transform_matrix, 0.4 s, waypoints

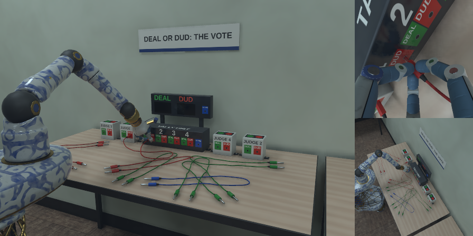R 714 -73 50, 68 -2 -74, -74 0 -68, 6, tips 0 -8 142, 11 5 144, -12 5 144. Base. Camera -569 -875 489, 88 43 -21, 44 -90 -2
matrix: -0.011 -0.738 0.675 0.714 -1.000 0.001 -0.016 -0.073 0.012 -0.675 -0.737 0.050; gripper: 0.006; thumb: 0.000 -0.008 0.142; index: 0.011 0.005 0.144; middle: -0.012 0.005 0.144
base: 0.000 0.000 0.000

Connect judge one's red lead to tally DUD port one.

matrix: -0.011 -0.737 0.676 0.712 -1.000 0.000 -0.016 -0.073 0.012 -0.676 -0.737 0.050; gripper: 0.007; thumb: 0.000 -0.009 0.142; index: 0.012 0.005 0.144; middle: -0.013 0.006 0.144
base: 0.000 0.000 -0.001
